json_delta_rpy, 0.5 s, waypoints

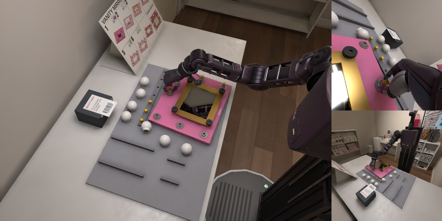R 554 -193 56, 5 -6 -100, 91 42 2, 9, tips 13 25 104, 13 55 106, 5 37 54, -8 36 48, -18 35 44. Base. Camera 374 517 943, 15 -55 -82, -95 -32 4

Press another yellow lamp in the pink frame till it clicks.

{"arm": {"position": {"x": 1.6, "y": -0.9, "z": 19.6}, "rotation": {"roll": 2.8, "pitch": 2.7, "yaw": 0.1}, "grip": 0.12, "thumb": {"thumb_x": 0.0, "thumb_y": -1.3, "thumb_z": 0.0}, "index": {"index_x": 0.0, "index_y": -0.1, "index_z": 0.0}, "middle": {"middle_x": 0.0, "middle_y": -0.5, "middle_z": 5.9}, "ring": {"ring_x": 0.1, "ring_y": -3.4, "ring_z": 6.1}, "little": {"little_x": 0.4, "little_y": -1.5, "little_z": 4.0}}, "base": {"forward": 0.1, "left": -0.1, "turn_left": 0.0}}
